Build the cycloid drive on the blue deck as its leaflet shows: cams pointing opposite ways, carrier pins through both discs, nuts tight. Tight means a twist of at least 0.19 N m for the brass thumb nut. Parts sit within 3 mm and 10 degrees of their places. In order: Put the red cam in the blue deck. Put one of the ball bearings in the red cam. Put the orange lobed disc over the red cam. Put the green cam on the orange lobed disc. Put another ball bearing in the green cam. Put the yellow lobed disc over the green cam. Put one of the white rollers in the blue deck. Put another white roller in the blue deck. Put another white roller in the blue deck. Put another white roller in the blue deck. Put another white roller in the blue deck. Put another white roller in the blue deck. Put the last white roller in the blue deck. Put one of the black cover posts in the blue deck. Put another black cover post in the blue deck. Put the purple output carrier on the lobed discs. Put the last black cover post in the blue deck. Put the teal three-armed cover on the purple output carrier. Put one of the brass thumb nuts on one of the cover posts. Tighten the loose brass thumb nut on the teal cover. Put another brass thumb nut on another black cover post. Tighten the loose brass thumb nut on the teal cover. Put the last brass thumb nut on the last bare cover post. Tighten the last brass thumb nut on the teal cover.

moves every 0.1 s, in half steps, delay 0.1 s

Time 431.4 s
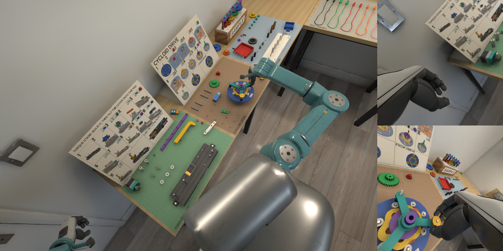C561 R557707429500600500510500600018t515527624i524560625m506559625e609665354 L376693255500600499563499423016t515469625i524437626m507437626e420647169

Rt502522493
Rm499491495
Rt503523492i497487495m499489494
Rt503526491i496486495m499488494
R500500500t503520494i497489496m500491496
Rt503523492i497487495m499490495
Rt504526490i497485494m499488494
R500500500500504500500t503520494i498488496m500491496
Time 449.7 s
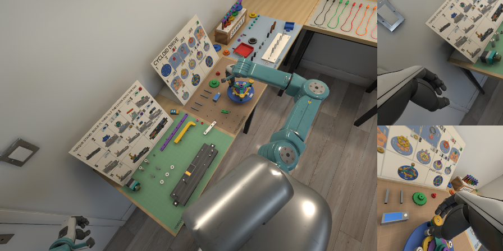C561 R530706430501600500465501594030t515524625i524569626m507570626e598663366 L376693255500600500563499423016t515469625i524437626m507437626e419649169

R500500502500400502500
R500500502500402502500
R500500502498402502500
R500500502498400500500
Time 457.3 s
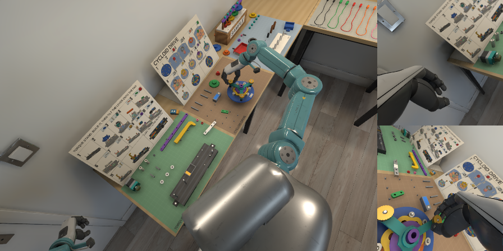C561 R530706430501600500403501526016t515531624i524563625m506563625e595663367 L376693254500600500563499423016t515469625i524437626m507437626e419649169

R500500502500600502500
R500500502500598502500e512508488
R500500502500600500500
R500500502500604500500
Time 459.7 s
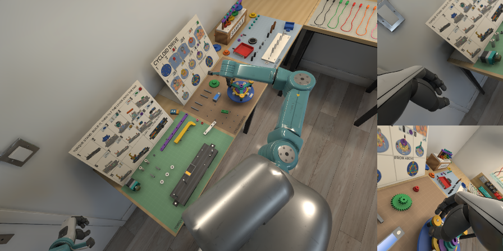C561 R530706430500600499524500597030t515523624i524569625m506569625e591660370 L376693255500600500563499422016t515469625i524437626m507437626e419649169

R500500500498388502500e555536458
R500500500498394502500
R500500502500398502500
R502500502500402502500
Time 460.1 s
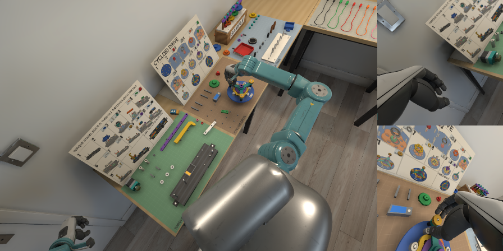C561 R530706430502600499447501585030t515524624i524569625m506569625e599665364 L376693255500600500563499423016t515469625i524437626m507437626e419649169

R500498502498402502500
R498498502498400502500
R498500502500398502500
R500500500500392502500
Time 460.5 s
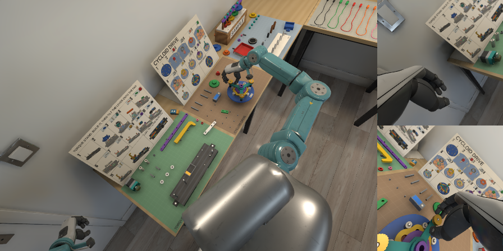C561 R530706430501600499404501529030t515524624i524569625m506569625e593661369 L376693255500600499563499423016t515469625i524437626m507437626e419649169

R500500500500388500500t500502500i500499500m501498500
R498498500500404502500t500505500i500496500m501496500
R496498501500428502500m500495500
R498500498502458500500t500504500i500496500m500495500
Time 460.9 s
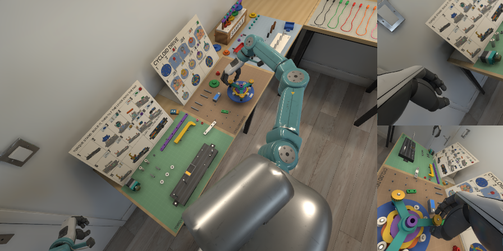C561 R530706430499600500409499459025t515527624i524567625m507566625e572654379 L375693255500600499563499423016t515469625i524437626m507437626e419649169

Rt500504500i500496500m500495500
R502500500500498498500t500499500i500496500m500495500
Ri500496500m500501500
Rt500503499i499500500m500498499
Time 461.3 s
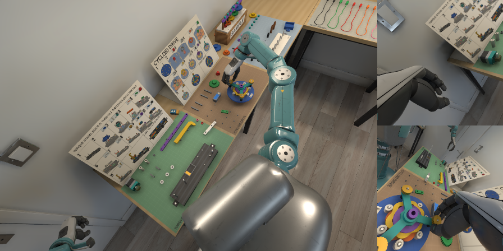C561 R530706430499600500415500448020t515528625i524563625m507563626e569654380 L376693255500600499563499423016t515469625i524437626m507437626e419649169

R502502500500512498500t501509498i499498499m500496498
R502502500500534500500t501511498i499497499m500494498
R502502502500562500500t501509498i499496499
R502502500500590500500t501509498
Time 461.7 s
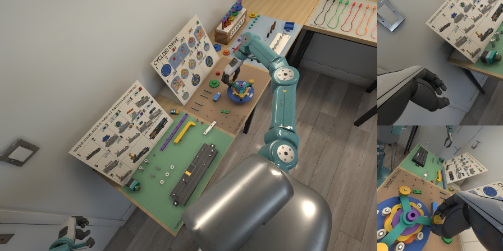C561 R530706430500600500407500462018t515530624i524563625m507563625e579655377 L376693255500600500563499423016t515469625i524437626m507437626e419649169

R502502500500606500500t501510497i499495498m499493497
R502500500500608500500t501511497i499494498e583546446
R502500502500606502500m499492497
R500502500502602502500
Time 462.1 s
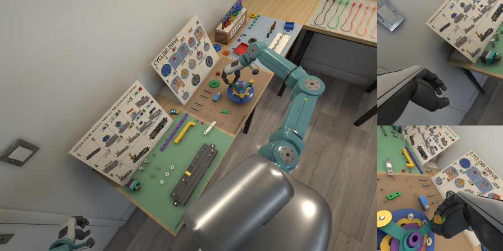C561 R530706430502600499406502534017t515531624i524563625m506563625e596663367 L376693254500600500563499423016t515469625i524437626m507437626e419649169

R502500500502600502500
R500500502500600500500t501511497
R500502502500602500500
R500502500500606500500
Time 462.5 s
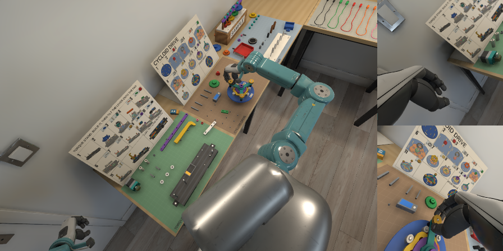C561 R530706430501600499453501588017t515530624i524563625m506562625e598662365 L376693254500600500563499423016t515469625i524437626m507437626e419649169

R502500502500612500500
R500500502500616500500
R500502502502618500500
R502502502502618500500e408466546
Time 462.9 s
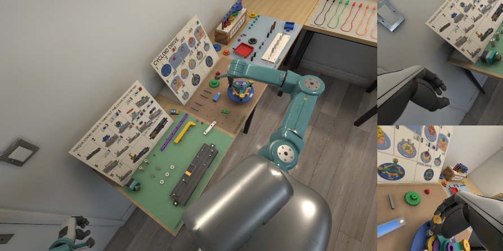C561 R530706430500600499531501595017t515530624i524562625m506561625e585657374 L376693255500600499563499423016t515469625i524437626m507437626e419649169

R502500500500618500500t500513496m500495498
R502500502500618498500
R500502500500618498500e396480523
R500500500500608498500t501508498i500498499m500497499
